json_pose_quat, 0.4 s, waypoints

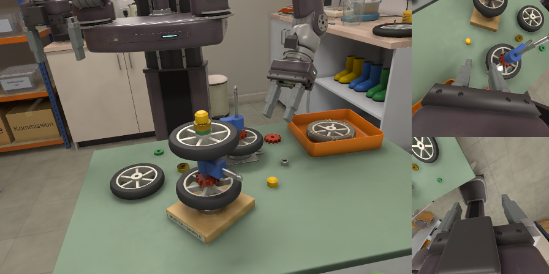R 349 -155 261, 0 0 -100, 0 -100 0, 94. L 392 360 110, 55 -35 -76, -54 -84 0, 40. Camera 1057 308 394, -88 -16 -45, -13 99 -9
{"right": {"position": [0.349, -0.155, 0.261], "rotation": [0.001, 1.000, 0.000, -0.001], "gripper": 0.094}, "left": {"position": [0.392, 0.360, 0.110], "rotation": [0.096, 0.900, -0.263, 0.333], "gripper": 0.040}}

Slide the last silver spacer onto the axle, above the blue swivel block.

{"left": {"position": [0.435, 0.373, 0.055], "rotation": [0.040, 0.932, -0.109, 0.343]}}
